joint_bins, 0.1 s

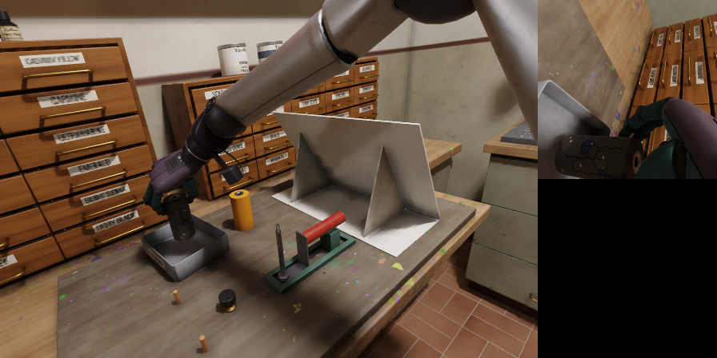R joints 5 41 19 75 34 30 -113, 721 162 1016, 56 -8 -83, 15 99 0, 43, tips 15 17 124, 24 75 125, 6 75 125, -10 43 56, -22 42 51. Torso joints 657. Base. Camera 164 295 1266, 76 -53 -38, -61 -79 -11

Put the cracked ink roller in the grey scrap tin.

130 132 131 129 129 125 124 75 128 128 128 128 128 128 128 128 128 128 128 128 128 128 128 128 128 128 128
